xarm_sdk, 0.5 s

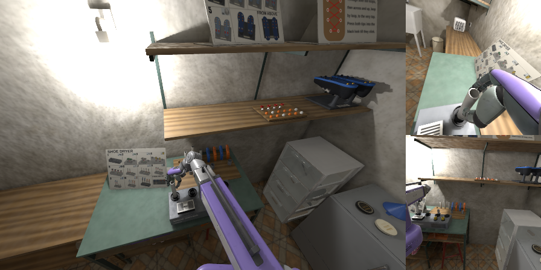R 493 364 214, -31 9 -95, 33 94 -1, 37, tips 15 22 122, 23 73 123, 6 73 123, -8 31 78, -18 32 69. Base. Camera 43 175 922, 80 2 -60, 3 -100 0
arm.set_servo_cartesian([493.4, 363.9, 213.6, -179.1, -18.6, 160.2])
arm.set_gripper_position(334)
arm.move_thumb(15.3, 21.5, 121.8)
arm.move_index(23.5, 73.2, 122.8)
arm.move_middle(6.3, 73.0, 123.3)
arm.move_ring(-8.4, 31.3, 77.8)
arm.move_little(-17.7, 31.8, 68.8)
base.move(0.0, 0.0, 0.0)

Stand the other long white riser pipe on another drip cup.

arm.set_servo_cartesian([513.3, 358.2, 241.1, -179.1, -18.6, 159.6])
arm.set_gripper_position(407)
arm.move_thumb(15.2, 17.4, 121.8)
arm.move_index(23.5, 77.3, 122.8)
arm.move_middle(6.3, 77.6, 122.7)
arm.move_ring(-8.5, 31.2, 77.4)
arm.move_little(-17.7, 32.6, 70.8)
base.move(0.0, 0.1, 0.0)
